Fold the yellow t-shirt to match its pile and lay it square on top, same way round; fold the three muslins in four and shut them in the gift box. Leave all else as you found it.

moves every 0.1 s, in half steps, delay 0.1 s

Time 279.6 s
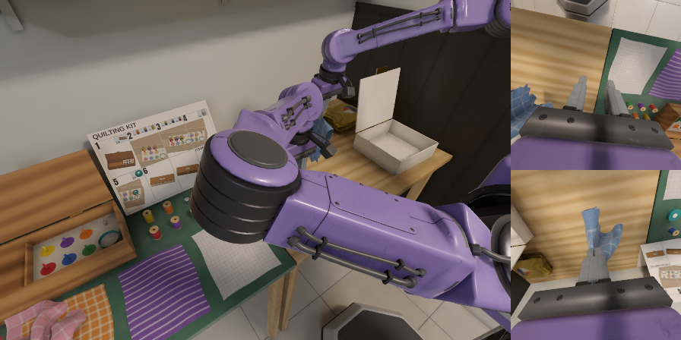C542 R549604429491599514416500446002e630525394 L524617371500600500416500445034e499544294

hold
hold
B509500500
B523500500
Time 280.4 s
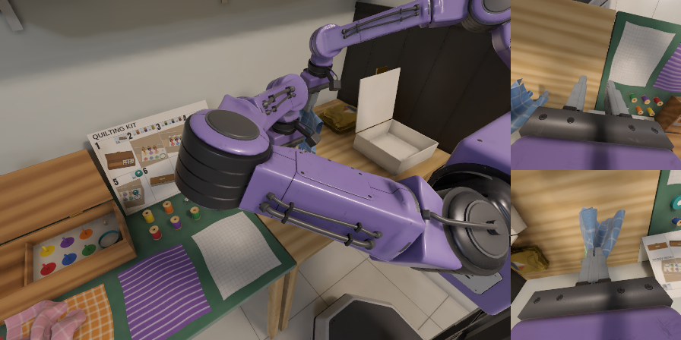C542 R541604442491599514416500446002e623525405 L516618384500600500416500445034e492544304

hold
hold
hold
R510490485
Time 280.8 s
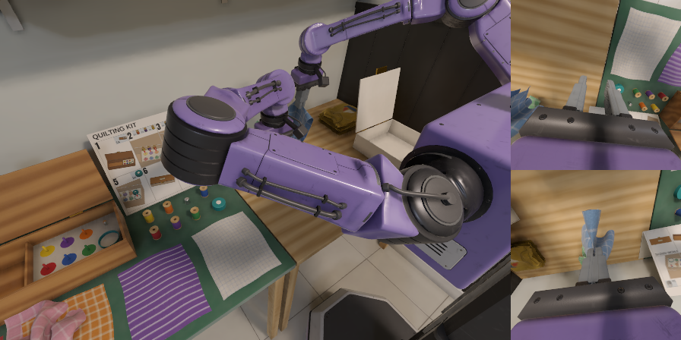C542 R538604447491599514416500446002e620524411 L513618389500600500416500445034e488544310

hold
hold
hold
hold
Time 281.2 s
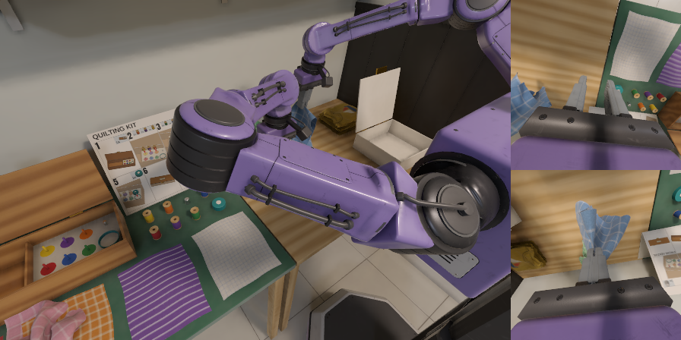C542 R538604447491599514416500446002e619525411 L513618389500600500416500445034e488544310

hold
hold
hold
hold
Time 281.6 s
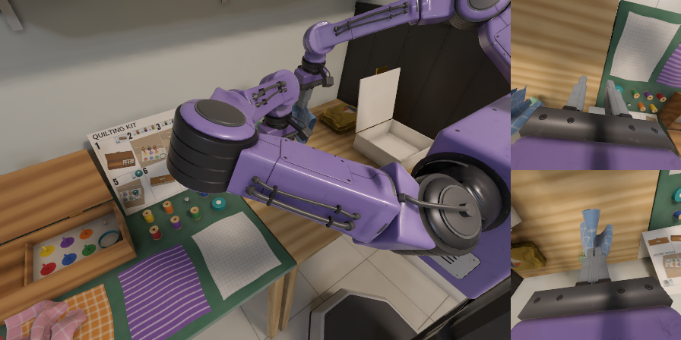C542 R539603445490598515416500446002e619525411 L514617388500600500416500445034e488544310

hold
hold
hold
hold
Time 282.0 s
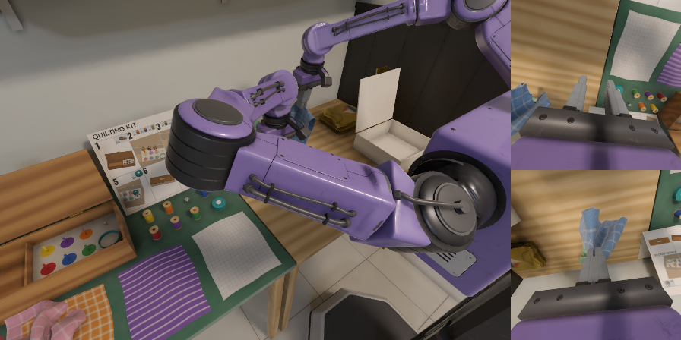C542 R538604446491599514416500446002e619525411 L513618388500600500416500445034e488544310

R500498500 L500502500
Re502504498 L500508502e500508500
Re504510498 L500516500e500516500
Re504518496 L500522500e500524500
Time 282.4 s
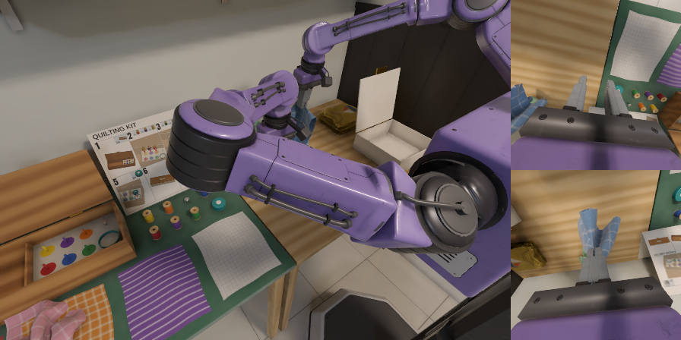C542 R538604446491599514416500446002e619525411 L513618388500600500416500445034e488544310

Re506522495 L500530498e500532500
Re508528495 L500538500e500538500
Re507534493 L500544500e500546500
R500498500e507540493 L500550500e500550500
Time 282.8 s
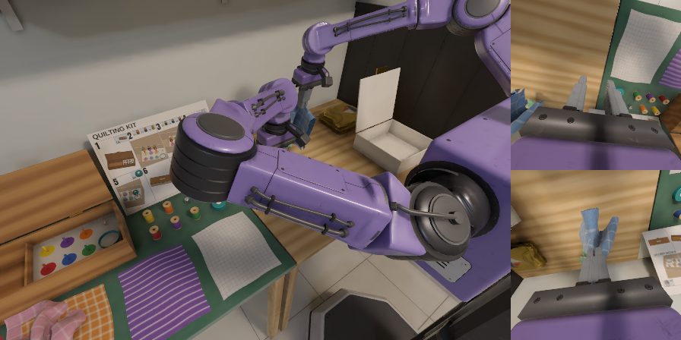C542 R538604446490598514416500446002e620528411 L514623388500600500416500445034e488548310

Re507542491 L500554500e500554500
Re505544491 L500556500e500556500
Re505546491 L502556500e500558500
Re503548492 L502556500e500558500
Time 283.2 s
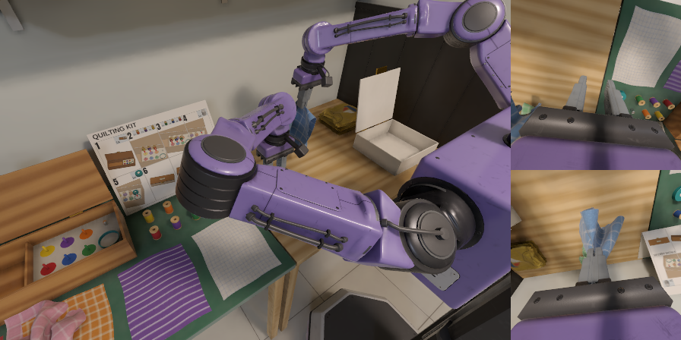C542 R538603446490598514416500446002e621534409 L513632388500600500416500445034e488556310

Re503548494 L500554500e500556500
R500500500e501546494 L500552500e500552500
R500500500e501542494 L500546500e500548500
Re499538494 L500542500e500542500
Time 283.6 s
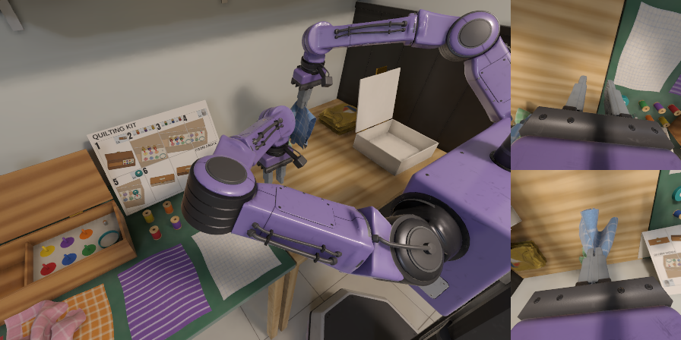C542 R538603446491599514416500446002e622542408 L514640388500600500416500445034e488565310

Re499532494 L500534500e500534500
R500502500 L500526500e500526500
L500516500e500518500
hold
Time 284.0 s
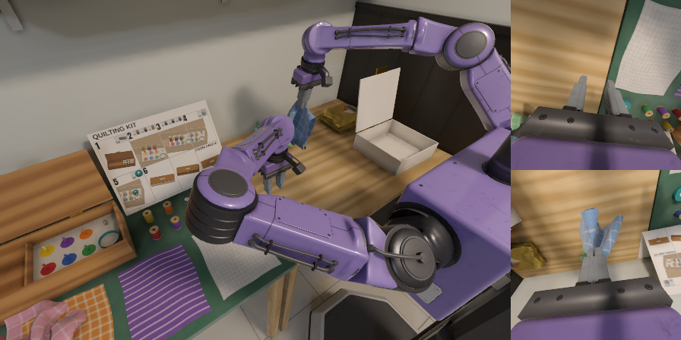C542 R538604446490599514416500446002e622548407 L513646388500600500416500445034e488572310

hold
hold
hold
hold
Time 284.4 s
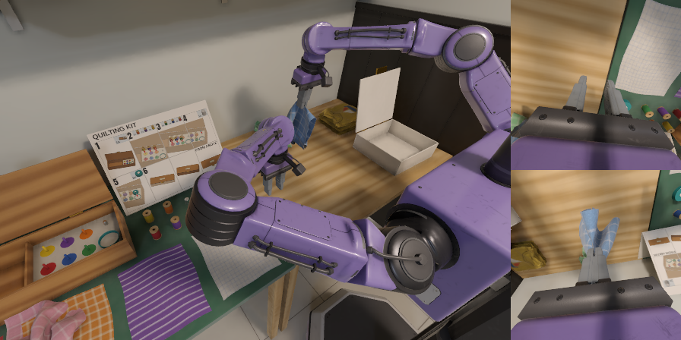C542 R538604446490599514416500446002e622548407 L513646388500600500416500445034e488572310

hold
hold
hold
hold
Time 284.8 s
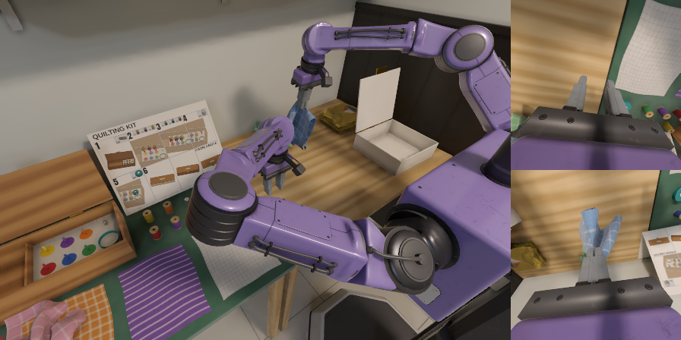C542 R538604446491599514416500446002e622548407 L513646388500600500416500445034e488573310

hold
hold
hold
hold
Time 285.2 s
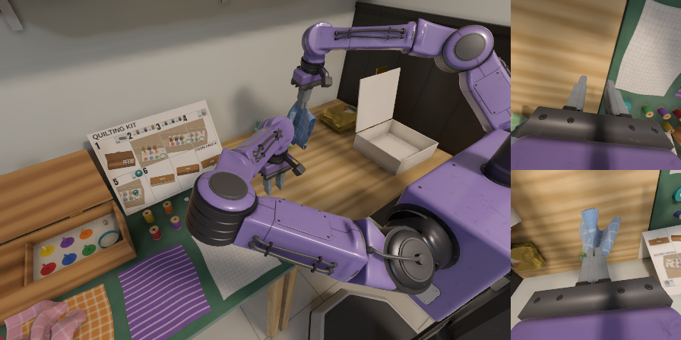C542 R538604446491599514416500446002e622548407 L513646388500600500416500445034e488573310

hold
hold
hold
hold
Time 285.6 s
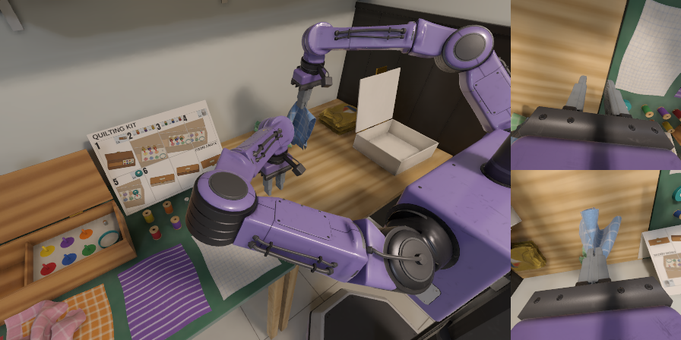C542 R538604446491599514416500446002e622548407 L513646388500600500416500445034e488573310

hold
hold
hold
hold
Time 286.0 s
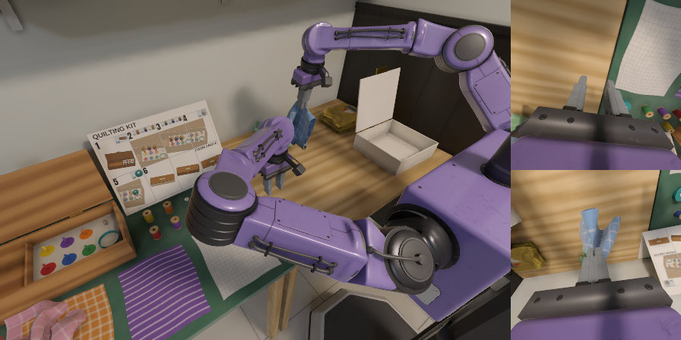C542 R538604446491599514416500446002e622548407 L513646388500600500416500445034e488573310

hold
hold
hold
hold
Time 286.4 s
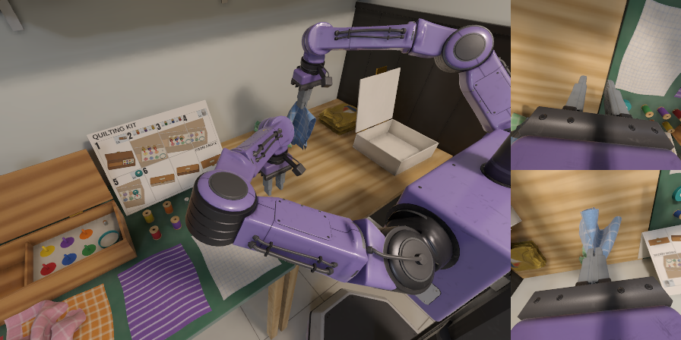C542 R538604446491599514416500446002e622548407 L513646388500600500416500445034e488573310

hold
hold
R505524493 L500498500502508500500
R509546487 L498498502502514500500
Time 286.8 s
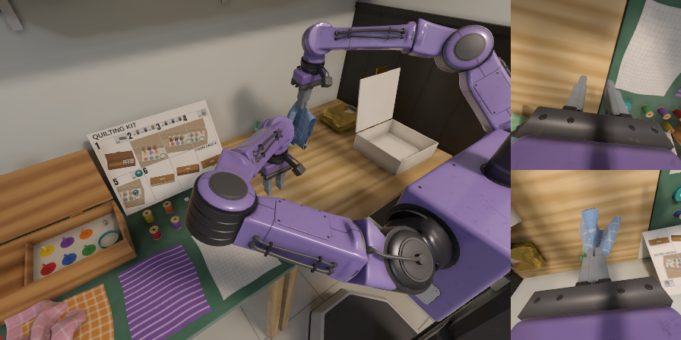C542 R538604446490599514416500446002e622548407 L513646388500600500416500445034e488573310

R514566478 L496496502504522502500
R517568472 L496496504504524502500
R524566465 L496496504504524502500
R530562457 L496494504504524500500
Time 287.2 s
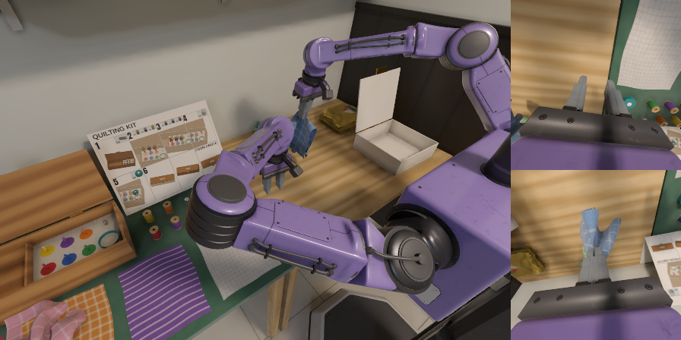C542 R540613443491598515416500446002e623547407 L513646389500600502411501455034e488573310

R533560450 L496494502504524500500
R535556448e523478491 L496494502504524500500
R534552446e521482492 L496496502504524502500
R535550448498500498500 L496496504504524502500
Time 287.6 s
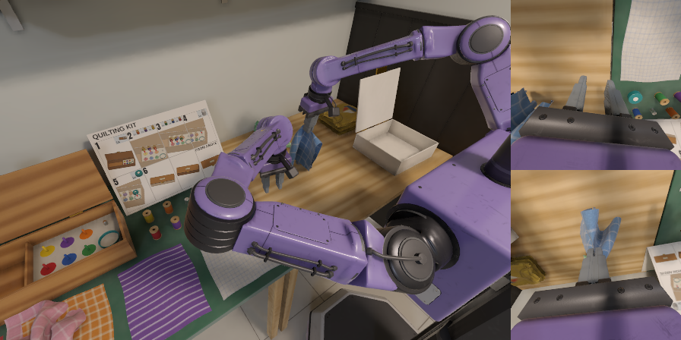C542 R545623435490598515416500446002e627543405 L512645389500600504406502467034e487574308

R533546450 L496496504504524502500
R533546450496500496500 L496494504504524502500
R533544450 L496494502504524502500
R533542450496500498500 L496494502504526500500
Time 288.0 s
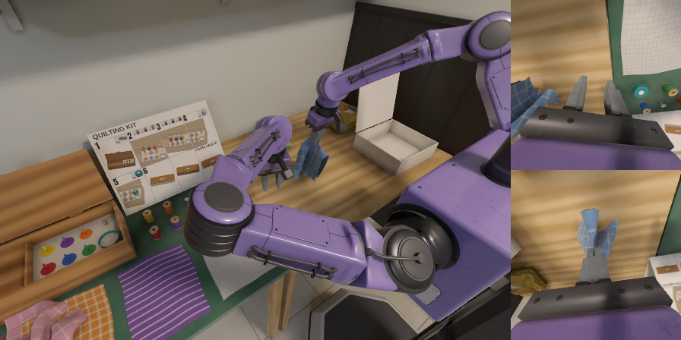C542 R550630427491599514416500446002e629541404 L512644390500600506402501480034e487575307

R533542450496500498500 L496496502504526500500
R531542452496500496500 L496496502504524500500
R531542452496500496500 L496496504504524502500e495512494
R529542455494500497500 L496496504504524502500
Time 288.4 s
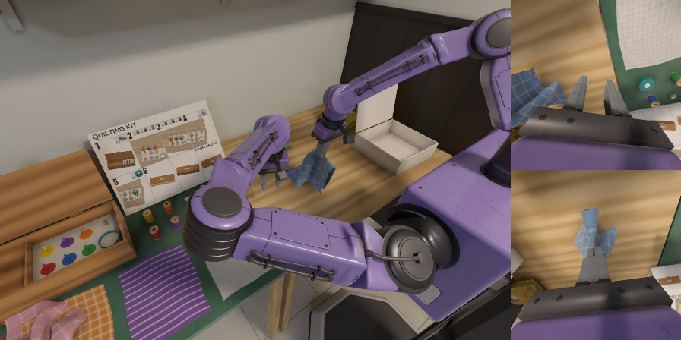C542 R555637420493599512416500446002e630539402 L511643390501600508400502493034e486576306

R529542455494500497500 L496494504504524502500
R529542455494500497500 L496496502504524502500
R531542454e498502498 L496494504504524502500
R531542452496500496500e498502496 L496494502504524500500
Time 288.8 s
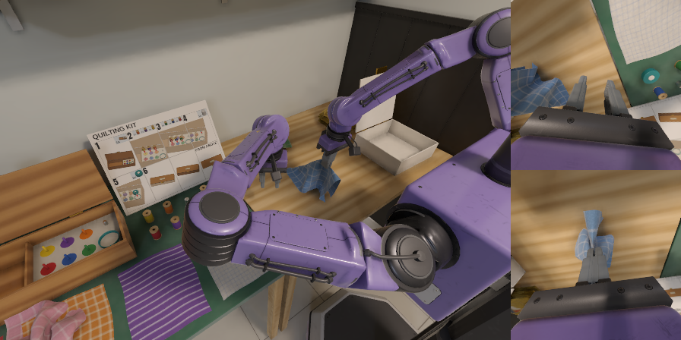C542 R560644413495599509416500446002e630538400 L510643391502599510400501507034e486578305

R531542452496500496500e496502496 L496494502504524500500
R531542452494500497500e491500491 L496496502504524500500
R531542454e489500489 L496496504504524502500
R529540455496500498500 L496496504504524502500
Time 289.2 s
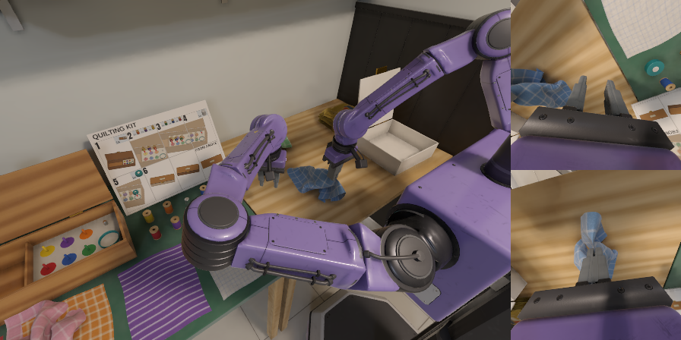C542 R565650405496600506416500446002e629539399 L510642391503599512402501520034e486579304

R521530468
R512516481498500498500
L500498500500504500500
R502502498 L500500500
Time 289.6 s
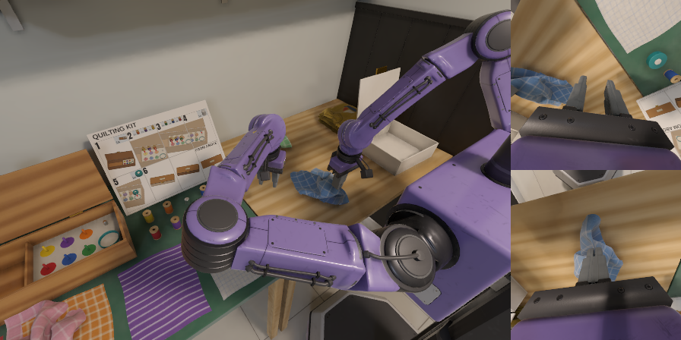C542 R568655400497600505416500446002e627539397 L509641392504599514404500529034e485580304

hold
hold
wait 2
R502504498 L510502521500514500494
R504510498498500500500 L518504540500528500500
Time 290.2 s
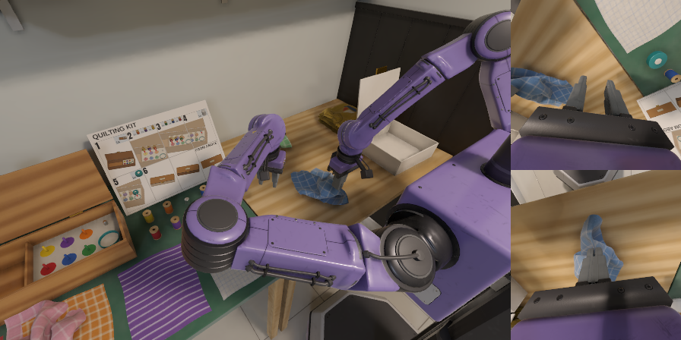C542 R568655400497600505416500446002e627539398 L509641392504599513404500529034e485580304

R506514495 L526508560500542500500
R506516497 L527510565500546500500
R506516495 L529512567500548500500e510506573
R506516495 L529514563500548500500e512510571
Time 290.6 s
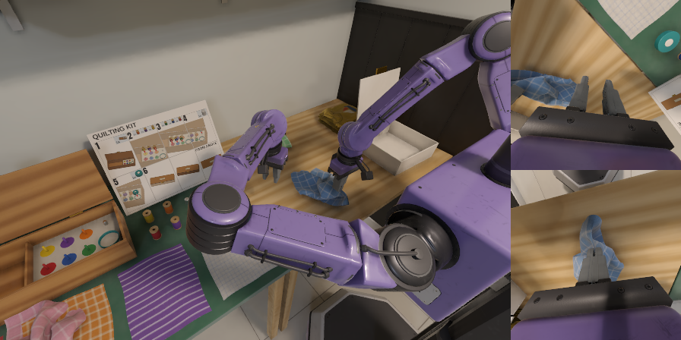C542 R569657400497600504416500446002e626540398 L513643400507599512412500548028e487579315

R505516493498500498500 L531514563502548500500e514516571
R506516495 L531516563502546500500e515518569
R506516495 L533518563502546500500
R506516495 L533518563500546500500
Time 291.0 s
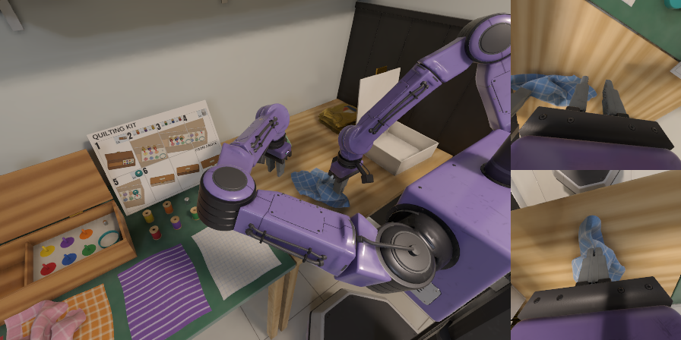C542 R569659399498600503416500446002e625540398 L517645409509599510426500567028e488581324

R505516493498500500500 L533520561500548500500
R505514493 L535520561500548500500
R505514493 L534522559502546500500
R506516495498500498500 L534524559502546502500
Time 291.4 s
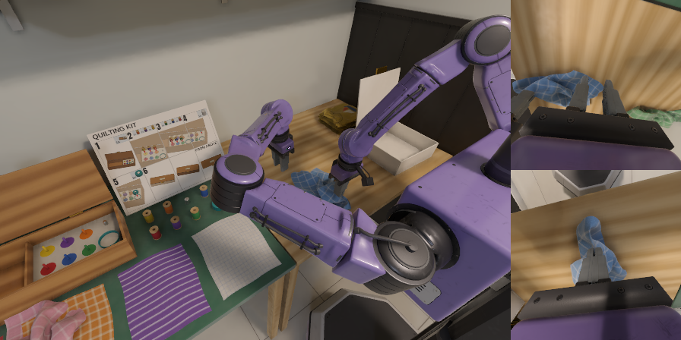C542 R570662398498600502416500446002e623541398 L522648419512599507445501584028e492583335

R506516495 L534526559502544502500e537528566
R506516495 L534528559500546502500e541534564
R506514495 L536532556500544502500
R505516493 L536534556500546504500
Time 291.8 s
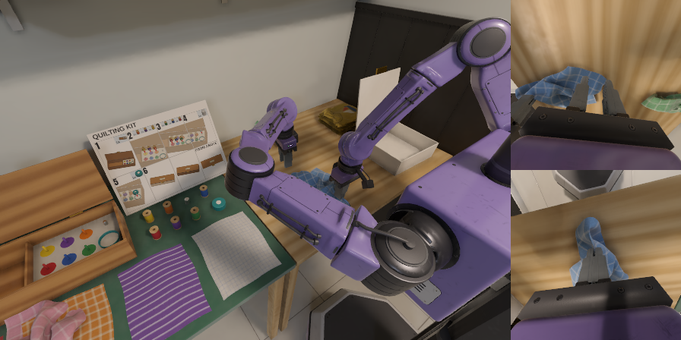C542 R571664397499600501416500446002e622542398 L527652428512599504468500595028e498587346

R505516493498500498500 L538536556500544504500
R505516493 L538538554500546504500
R506516495 L538540554500544502500
R506514495 L538540552500542502500
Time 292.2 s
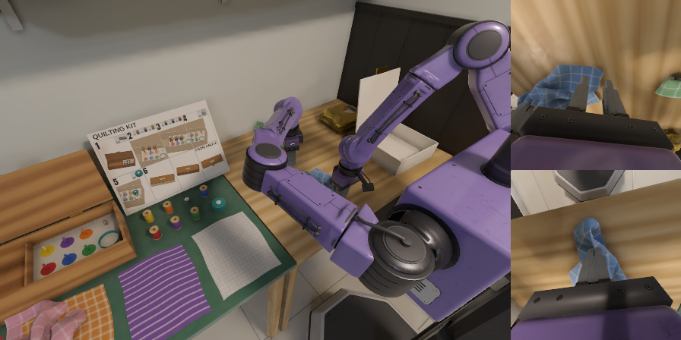C542 R572667396500600501416500446002e620544398 L534658438511599500495500600028e509594358

R504510498 L528530537500532502500
R502506498
L505506508
hold
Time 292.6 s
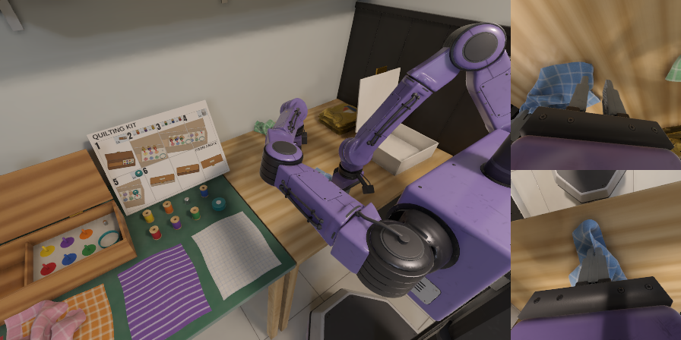C542 R573669396500600500416500446002e619544398 L538662444511599498512501599028e515597363

hold
hold
R502500500498500500528 L501524494499486506500e500510500
L501546486495474513500e502514502
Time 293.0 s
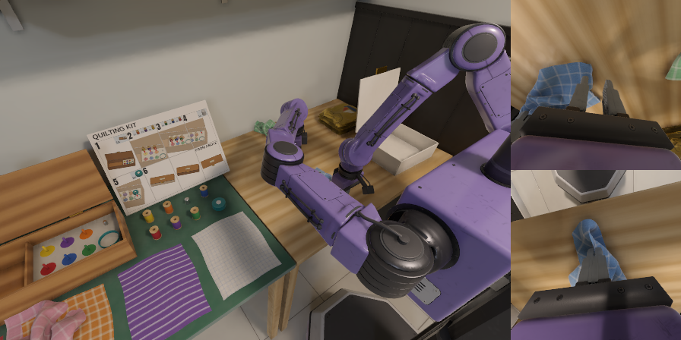C542 R572669396500600501416500446002e619544398 L538663444510599498512500599028e516597363

L502564480492466517500e509518505
R500500500 L502568480492466517500e511518505
L501558486493476513500
R500496500 L501550492
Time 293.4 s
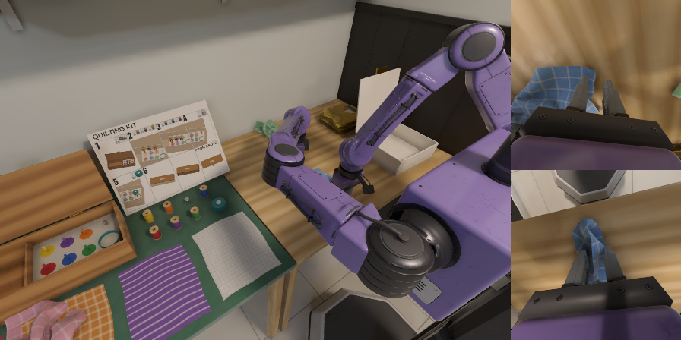C542 R573669396500600500416500446030e619544399 L538671441504600496498504600028e517599364

R502484500 L500536498
R504474502 L500526500500498502500
R504474502 L500514500
hold
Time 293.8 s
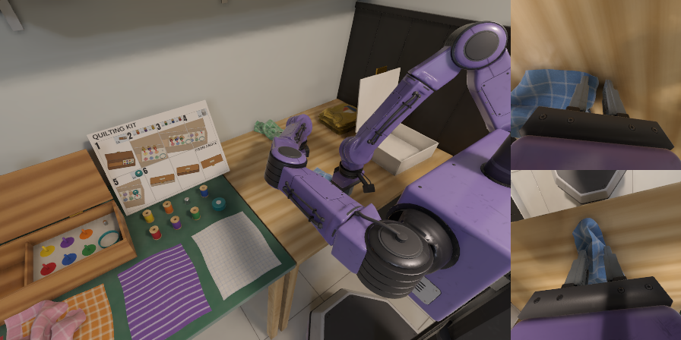C542 R573667396500600500416500446030e622543399 L538678441501600495491506599028e518602365

hold
R500498502
hold
hold
